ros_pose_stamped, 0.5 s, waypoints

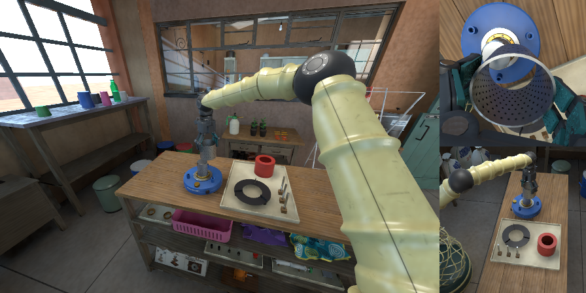R 874 -45 1077, 1 -1 -100, 46 -89 1, 89. Camera 141 -12 1434, 89 -12 -44, -13 -99 0
pose: {position: {x: 0.8743, y: -0.0451, z: 1.0772}, orientation: {x: 0.972, y: 0.235, z: 0.003, w: 0.007}}
gripper: {position: 0.0892}

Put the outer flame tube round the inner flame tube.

pose: {position: {x: 0.8637, y: -0.0120, z: 1.0695}, orientation: {x: 0.973, y: 0.229, z: 0.003, w: 0.005}}
gripper: {position: 0.0812}
